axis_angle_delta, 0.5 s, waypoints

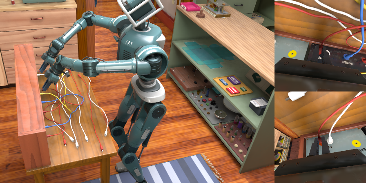R 574 -335 935, 58 0 -81, 1 100 0, 11. L 576 -125 934, 57 -1 -82, 1 100 0, 11. Base. Camera 618 1392 1979, -32 -75 -58, -94 35 7

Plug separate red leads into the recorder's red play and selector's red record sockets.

right position: 0.1 0.0 -0.3; rotation: -0.12 0.29 -0.95 0.2; gripper: 0.0
left position: 0.1 0.1 -0.2; rotation: -0.54 -0.17 0.82 0.1; gripper: 0.0
